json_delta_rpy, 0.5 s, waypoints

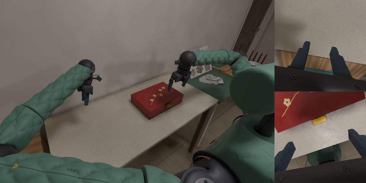R 520 -176 1042, 18 -2 -98, -13 -99 0, 110. L 746 353 1014, 0 24 -97, -100 2 0, 42. Base. Camera 57 457 1531, 67 -47 -58, -57 -82 1

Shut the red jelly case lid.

{"done": true}
